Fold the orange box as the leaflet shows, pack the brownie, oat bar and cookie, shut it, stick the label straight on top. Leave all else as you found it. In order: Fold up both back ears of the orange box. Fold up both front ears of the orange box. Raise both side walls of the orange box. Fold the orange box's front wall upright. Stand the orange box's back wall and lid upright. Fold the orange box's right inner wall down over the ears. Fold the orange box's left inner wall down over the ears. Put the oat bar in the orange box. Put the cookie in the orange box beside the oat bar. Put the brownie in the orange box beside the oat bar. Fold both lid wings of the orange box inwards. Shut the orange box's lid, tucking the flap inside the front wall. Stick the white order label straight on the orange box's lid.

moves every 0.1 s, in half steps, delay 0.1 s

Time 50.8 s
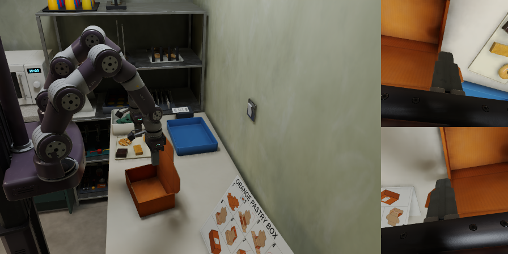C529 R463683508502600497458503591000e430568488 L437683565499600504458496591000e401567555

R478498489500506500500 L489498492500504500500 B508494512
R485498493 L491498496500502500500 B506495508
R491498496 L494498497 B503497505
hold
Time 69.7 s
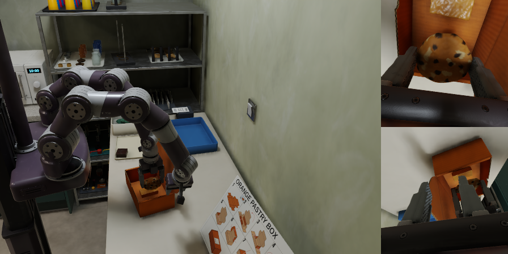C529 R483701488479587545404492472044e456594461 L457722522500600500591500541082e425603529

L497590506
L498600505
L496586502
Re500502500 L496560500e512556498
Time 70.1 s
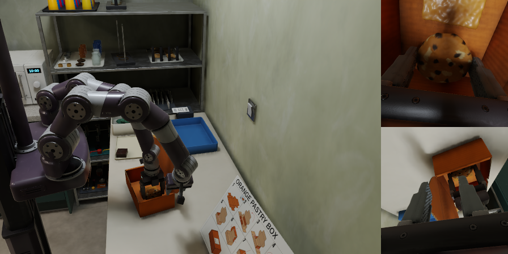C529 R483702488479587545404492472044e456594461 L457742523499600500591500541082e428622529

L496534502
L496522502
L498510501
L498504501
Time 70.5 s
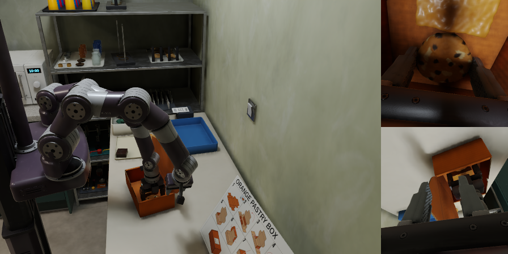C529 R483701488479587545404492472044e456595461 L457748523500600500591500541082e430627528

L498500501500500500512
hold
hold
hold
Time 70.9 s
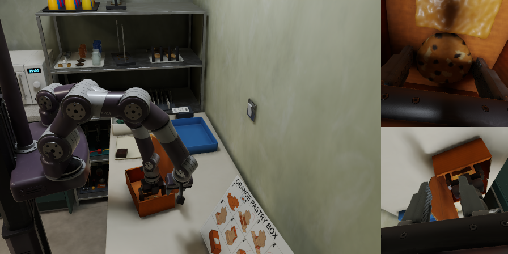C529 R483702488479587545404492472044e456595461 L457748523500600500591500541094e430627528

L498472501
L498428501
L498398501
L495390503
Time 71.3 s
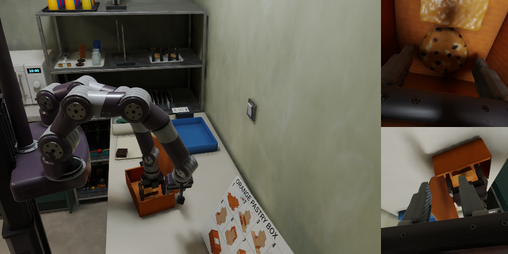C529 R483701488479587545404492472044e456595461 L457736523500600500591500541094e428615529

L486400519500494500497
L470422549501482502500
L455452572501472502497
L446482589501468502500
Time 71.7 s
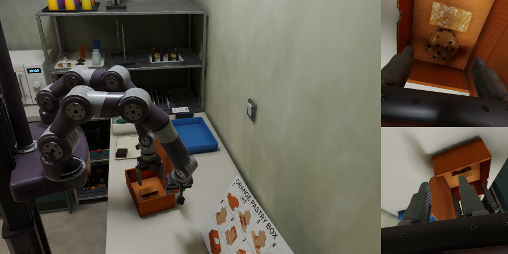C529 R483701488479587546404492472044e456595461 L451719532501600500586499552088e424598535

L443498595500468500497
L440504599500468500500
L439504597501468502497
L441504596501466502500
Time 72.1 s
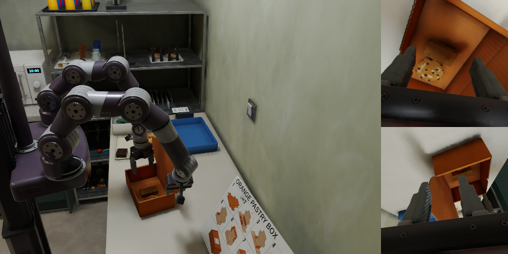C529 R483701488479587545404492472044e456595461 L440719552501600500571500570082e422595551

L439504597501466502497
L439504597500468500500
L442504598500468500497
L444506597500466500500
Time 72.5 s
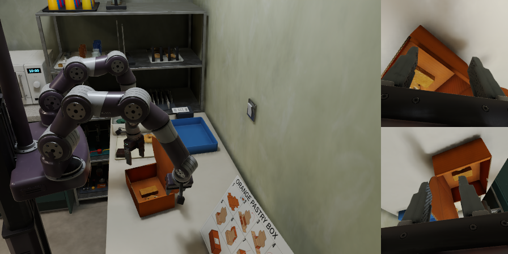C529 R483701488479587545404492472044e456595461 L428720573500600500552500585076e417594569

L441506596500466500497
L442504598500468500500
L444504597500468500497
L445504599500466500500
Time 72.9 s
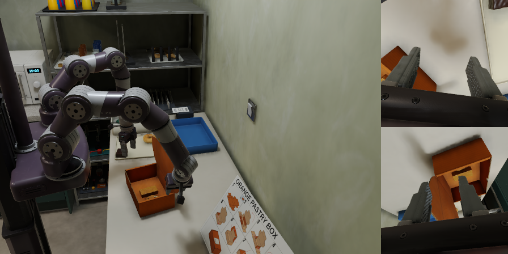C529 R483701488479587545404492472044e456595461 L415722594500600500530500595070e407596588

L445504599500466500497
L445504599500468500500
L450522587500470500500
L457552571500472500500
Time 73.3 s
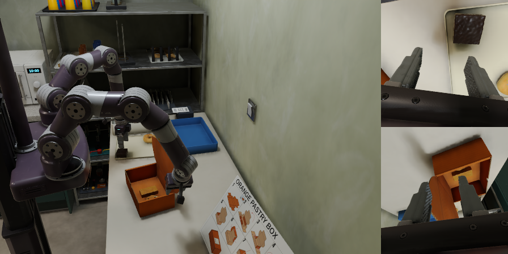C529 R483701488479587545404492472044e456595461 L404725614500600499507501600067e395599602

L470562546503480501500
L484550520503492501500
L496530505
L497512499
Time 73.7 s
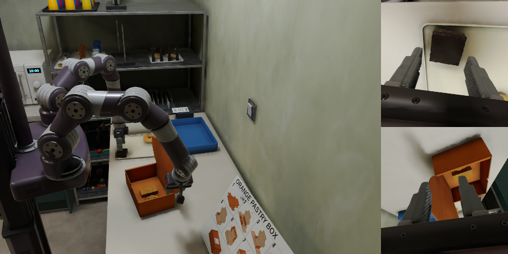C529 R483701488479587545404492472044e456595461 L400736620500600500498500600067e392610608

hold
hold
hold
L497512504
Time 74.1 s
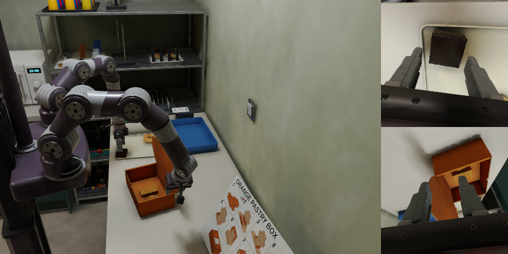C529 R483701488479587545404492472044e456595461 L400736620500600500498500600067e392610608

L495524507500498500500
L496530505
L498530501
L498530501
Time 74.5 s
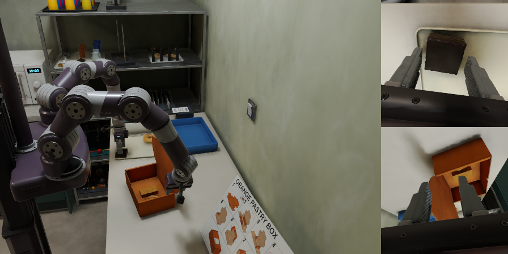C529 R483701488479587545404492472044e456595461 L399742621500600500497500600067e392617609

L497530499
L498520496
L499508498
hold
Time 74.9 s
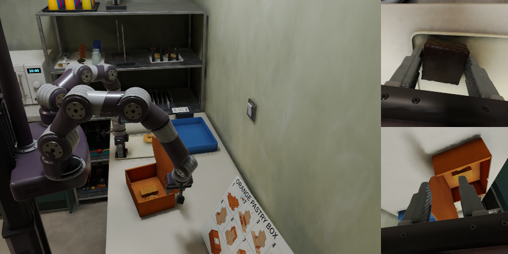C529 R483701488479587545404492472044e456595461 L399747621500600500497500600067e392621610

hold
L499498498500500500497
L499498498500500500496
hold
L499498498502500499497
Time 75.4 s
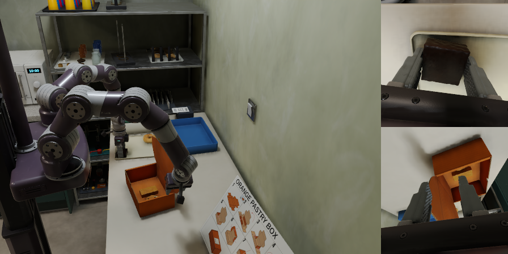C529 R483701488479587545404492472044e456595461 L399747621500600500497500600063e393621610

hold
L499498498500500500497
hold
hold
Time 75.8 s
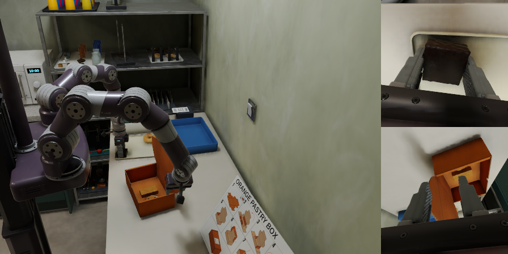C529 R483701488479587545404492472044e456595461 L399747621500600500497500600058e393621610

L498498501500500500497
hold
hold
L499498498
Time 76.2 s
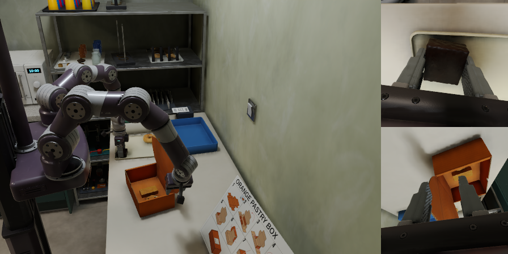C529 R483701488479587545404492472044e456595461 L399747621500600500497500600055e393621610

L499498498500500500497
L499498498500500500496
L499496498
L499484498
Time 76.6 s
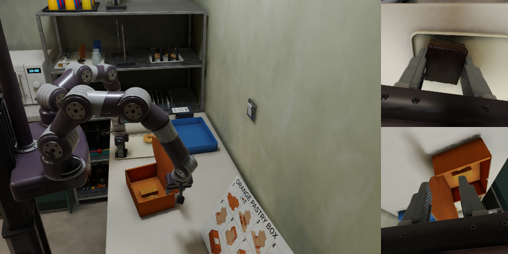C529 R483701488479587545404492472044e456595461 L400747621500600500497500600052e393621610

L497466499
L497434499
L500406496499502498500
L509400484499514498500
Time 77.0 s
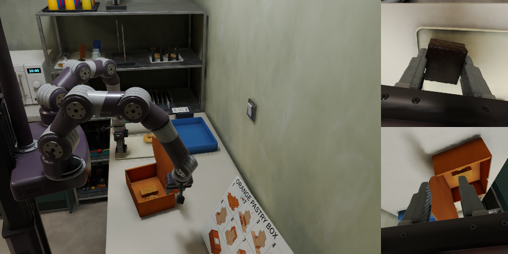C529 R483701488479587545404492472044e456595461 L399734621500600500498500600052e391608608

L518412467500524500500
L531438449498532501500
L542464431498538501500
L547486424500540500500
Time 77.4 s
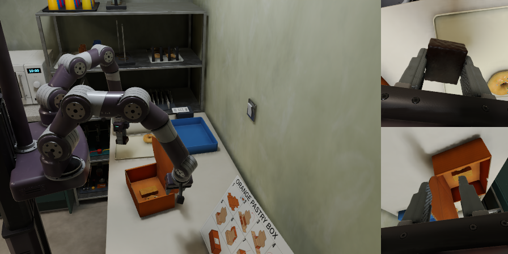C529 R483701488479587545404492472044e456595461 L406720611500600500520500598052e396595599

L548496421500540500500
L549500419500540500500
L548500417498540501500
L547500419498538501500
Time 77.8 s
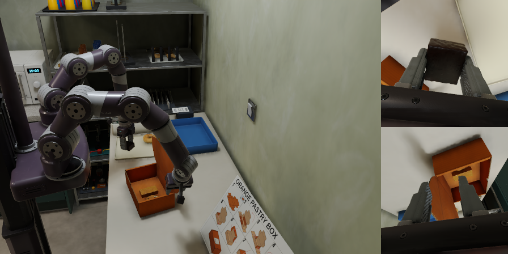C529 R483701488479587545404492472044e456595461 L417720594500600500547500588052e407594586

L549500419500540500500
L547502419499540498500
L547502419499540498500
L547502419500540500500
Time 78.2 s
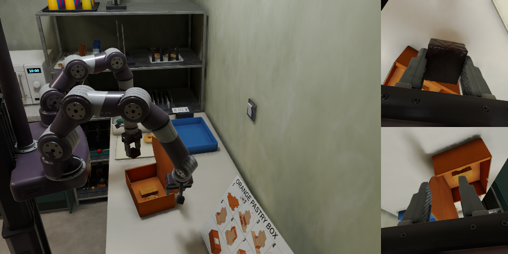C529 R483701488479587545404492472044e456595461 L428720577500600500571500570052e416594572

L548500421500540500500
L549500419499540498500
L546502422497536499500
L542502431497526499500
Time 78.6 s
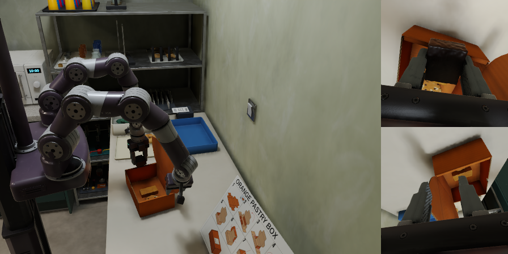C529 R483701488479587545404492472044e456595461 L439720560500600501588500548052e421596557

L533500443499514498500
L518498467
L505498488
hold
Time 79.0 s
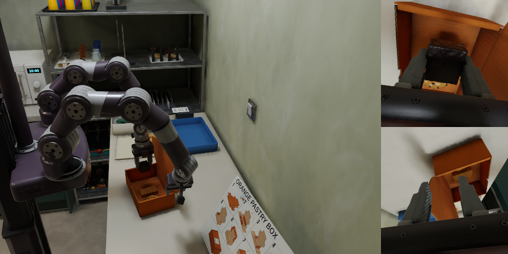C529 R483701488479587545404492472044e456595461 L443721552500600501591500542052e423597550

hold
hold
hold
L498500501
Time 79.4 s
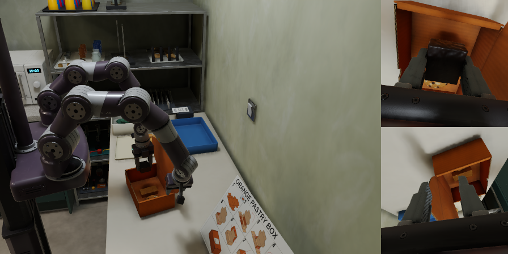C529 R483701488479587545404492472044e456595461 L443721552500600500591500542052e423597550

L497500504
hold
hold
hold
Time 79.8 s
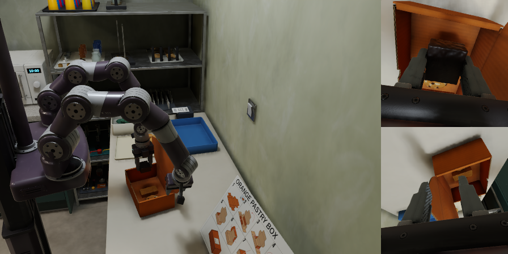C529 R483701488479587545404492472044e456595461 L443721553500600500591500542052e423597551

R523502529506492499500 L497540499
R545508557514484497500 L497582499
R527512579518482495500 L498600501
R497510582518484495500 L498596501498502501500e524590503
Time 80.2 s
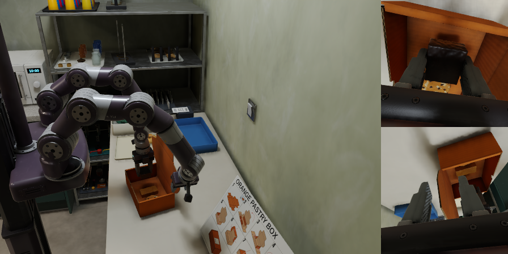C529 R489703498476583550407496463044e460601465 L444735552500600500591500542052e427610551

R483504560511490496500 L494570501e520568503
R485500531e504502516 L494538501e506528503
R490498510e507498508 L497520499
L499516498
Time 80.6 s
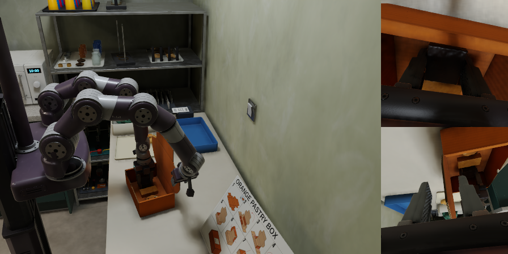C529 R487704507475581553409499458044e460602469 L443746553500600499591501541052e430621551

hold
L500502500502500499518
L498500501
hold
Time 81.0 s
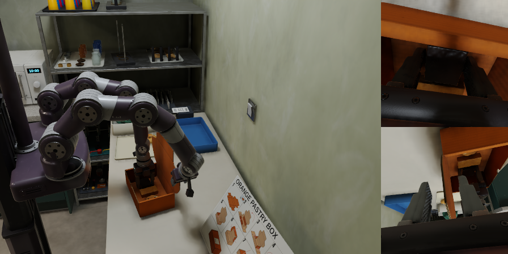C529 R487704506475581553409499459044e460602469 L443748552500600500591500541071e430622551

hold
L498490501
L498452501
L498410501
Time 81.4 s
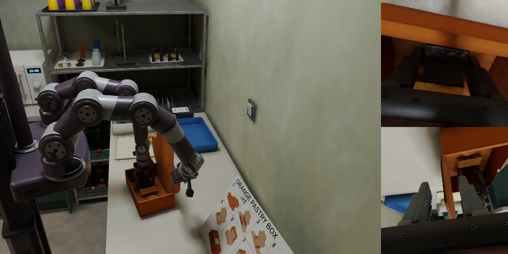C529 R487704506475581553409499459044e460602469 L443744553500600500591500541071e429618551

L496390502495500498500
L495392507486500496497
L490404531478500494500
L482416555474500489497
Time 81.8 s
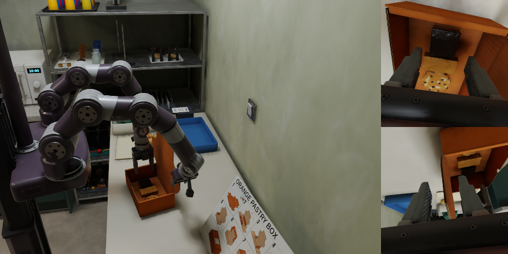C529 R487704506475581553409499458044e460602469 L443721555503600492591500541068e420597557

L475438575470500487500
L472454586470498487497
L473462592473498488500
R498498501 L477462592473500488497
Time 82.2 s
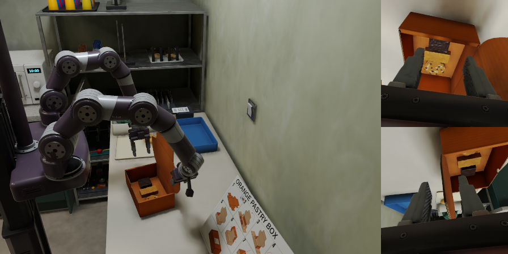C529 R487704507475581553409499459044e460603469 L437710573514595471591500542061e405592576

L495464591471500489500
L519470585474500489497
L550482557478500489500
L572492522482500492497
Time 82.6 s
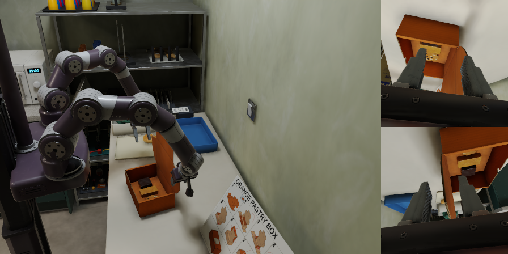C529 R487704507475581553409499459044e460602469 L442704591521586453591500541055e401597591

L564500476485500494500
L544504444490498494497
L521502454
L505500479499500498497
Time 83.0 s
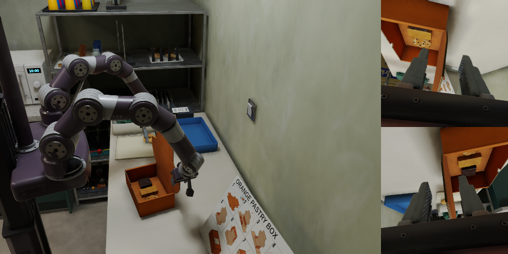C529 R487704507475581553409499459044e460602469 L452704584524581447591501542049e406602589

hold
L497500499500500500497
R498498501500500500460 L498498501500500500460
R497498499502500499460 L500498500502500499460
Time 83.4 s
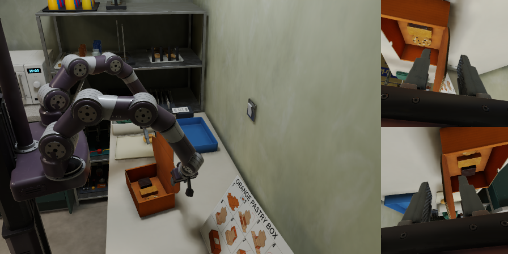C529 R487704507475581553409499459042e460602469 L452704584524581446591501541014e406602589

R496500497502500499460 L500498500501498497486
R495500496500504500489 L496498497500492500500
R493500495500512500500 L494498497500486500500
R488500495500524500500 L490498494500476500500
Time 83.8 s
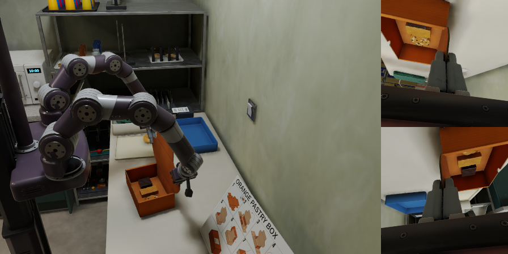C529 R486704507478581555407500462006e459601469 L452704584527581448589500546006e405601588

R485500494500534500500 L486498492500466500500
R484500495500538500500 L485498490500462500500
R482500496500540500500 L486498487500462500500
R480500497498540501500 L490498485500462500500
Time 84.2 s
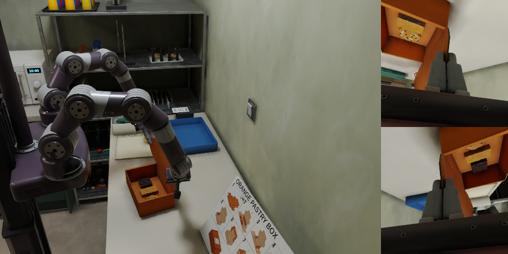C529 R483704506493580559401501488006e454597467 L449704582540581457573500568006e401597586

R481500499498540501500 L491498484500460500500
R481498503500538500500 L491498484500462500500
R482498505500538500500 L490498482500462500500
R481500506500538500500 L492498481500462500500
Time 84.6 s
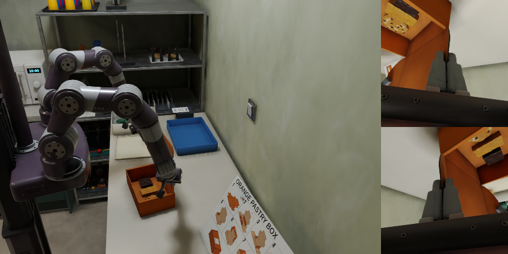C529 R480704506511581558402500518006e447594468 L447704579551581471550500587006e396594580

R482500505500532500500 L496498484500468500500
R495498503500506500500 L499498494500496500500
R509498500500476500500 L503498505500524500520
R514500497500462500500 L501498518500536500500
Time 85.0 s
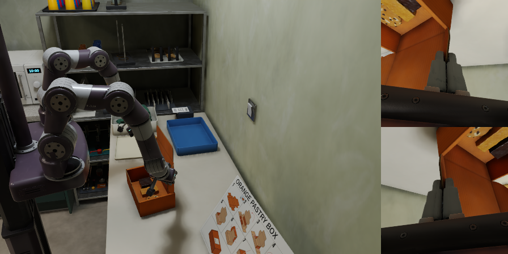C529 R479704506514581558403500523006e445594468 L446704578553581473545500589008e396594578

R511500496500464500500 L489498526500538500500
R504498495500478500500 L469498547500536500500
L461498562500530500500
R496498500499500498500 L503502564500526500500
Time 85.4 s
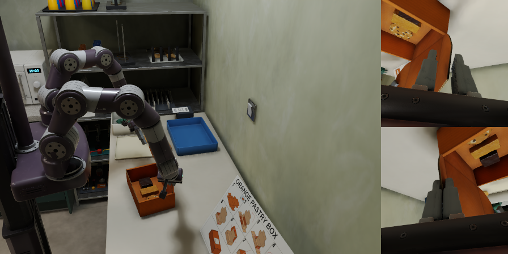C529 R480704505503581559400499506006e450595467 L442704588544581461567500575026e395596589

L552506554502526499512
L567506518502528499500
L555502479500532500535
L519498451500530500500
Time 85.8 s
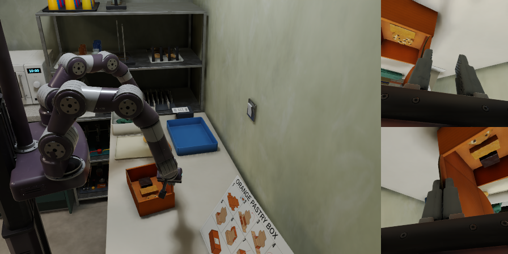C529 R481704506503581559400500506006e449595467 L453705593534581452581500558063e403603592

L486496437502528499505
L478496430501522497500
L487496427499516498500
L504498427498510501500
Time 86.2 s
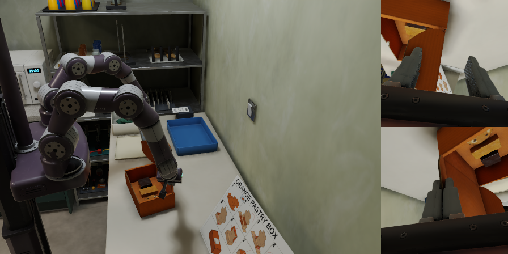C529 R480704505504581559400500506006e449595467 L451705579526581448590499543068e405601586

L518498433
L525498454
L524498473499498498481
L518500490
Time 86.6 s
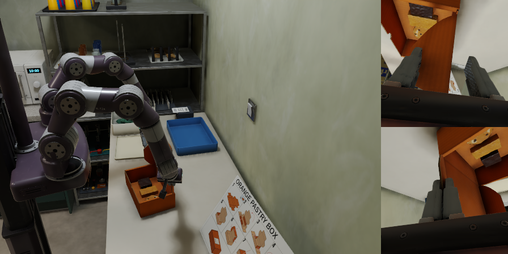C529 R481704505503581558400500506006e449595467 L455705568524581447591500542051e409600580

L512500500500500500473
L509498504
R499498498500500500520 L508498502499500498476
R498498488502498499500 L504498503499498498500
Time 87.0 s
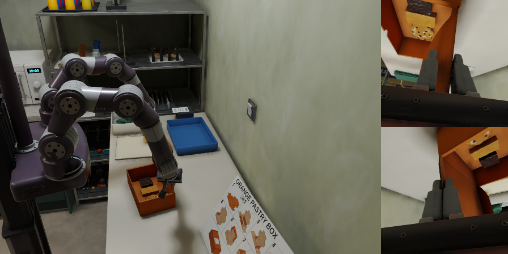C529 R480704505503581559400500506018e449595467 L458705569524581447591500541007e410602580

R502498474502494499500
R515498453500486500500e505504488 L498498501e506498503
R535500440500478500500
R564504467500474500500
